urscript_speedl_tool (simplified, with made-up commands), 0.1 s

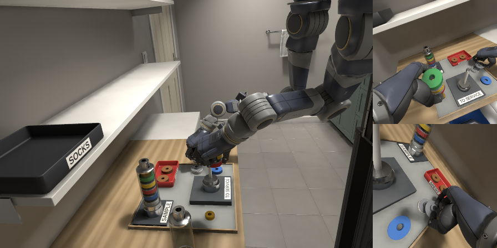R -9 573 927, 0 100 -1, -96 -1 -28, 9, tips 18 30 107, 18 62 108, 6 45 63, -10 43 56, -22 42 51. L 40 400 633, 5 93 37, 99 0 -14, 41, tips 16 -17 124, 24 -73 125, 6 -73 125, -10 -43 56, -22 -42 51. Base. Camera 632, -4 40 92, 99 10 0

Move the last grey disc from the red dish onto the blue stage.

right: speedl(in_tool([0.030, -0.144, -0.001, -0.02, -0.03, 0.37]), a=5)
right: rq_move(255)
right: set_thumb([0.000, 0.000, 0.000])
right: set_index([0.000, 0.000, 0.000])
right: set_middle([0.000, 0.000, 0.000])
right: set_ring([0.000, 0.000, 0.000])
right: set_little([0.000, 0.000, 0.000])
left: speedl(in_tool([0.000, 0.000, 0.000, 0.00, 0.00, 0.00]), a=5)
left: rq_move(186)
left: set_thumb([0.000, 0.000, 0.000])
left: set_index([0.000, 0.000, 0.000])
left: set_middle([0.000, 0.000, 0.000])
left: set_ring([0.000, 0.000, 0.000])
left: set_little([0.000, 0.000, 0.000])
set_base([0.000, 0.000, 0.00])
